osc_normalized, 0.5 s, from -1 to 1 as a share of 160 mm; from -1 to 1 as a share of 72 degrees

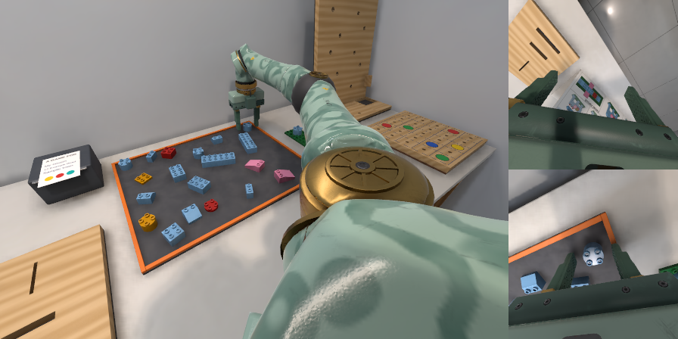R 435 -740 27, -1 -1 -100, -76 -65 1, 58. L 511 110 236, 1 0 -100, 0 100 0, 110. Base. Head -73 39. Camera 207 -82 389, 23 -74 -64, -96 -29 0

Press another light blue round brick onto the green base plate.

[-0.001, -0.001, -0.014, -0.006, -0.001, 0.000, 0.67, 0.000, 0.000, 0.000, 0.000, 0.000, 0.000, -1.00, 0.000, 0.000, 0.000, 0.000, 0.000]
